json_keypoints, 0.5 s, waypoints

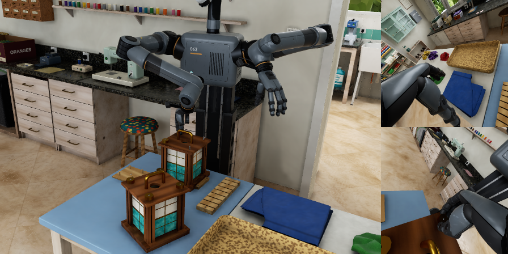R 361 -41 199, 2 -1 -100, -88 -48 -1, 18, tips 16 30 123, 25 64 124, 6 64 124, -14 43 56. L 451 336 390, 0 -1 -100, -71 -70 1, 96, tips 17 13 122, 29 -106 123, 6 -107 125, -18 -107 121. Base. Camera 1789 486 824, -88 -30 -37, -33 94 3
{"right": {"points": [359.2, -40.4, 319.3, 377.8, -32.0, 199.5, 344.8, -50.1, 199.0], "thumb": [16.5, 30.0, 122.7], "index": [25.1, 64.1, 124.4], "middle": [5.6, 64.1, 124.0], "ring": [-13.5, 42.7, 56.5]}, "left": {"points": [451.5, 337.6, 509.9, 410.1, 295.5, 390.4, 492.8, 376.9, 389.4], "thumb": [16.9, 12.7, 121.9], "index": [29.1, -106.0, 123.5], "middle": [5.6, -106.9, 124.6], "ring": [-18.0, -107.0, 121.0]}, "base": [0.0, 0.0, 0.000]}

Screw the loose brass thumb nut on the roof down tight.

{"right": {"points": [358.9, -39.4, 319.3, 372.7, -38.9, 199.5, 350.5, -42.0, 199.1], "thumb": [20.5, 54.9, 113.1], "index": [24.1, 50.1, 119.4], "middle": [5.6, 52.1, 119.2], "ring": [-13.5, 43.0, 56.5]}, "left": {"points": [451.5, 337.5, 509.6, 410.1, 295.4, 390.1, 492.8, 376.8, 389.1], "thumb": [16.8, 12.6, 122.0]}}
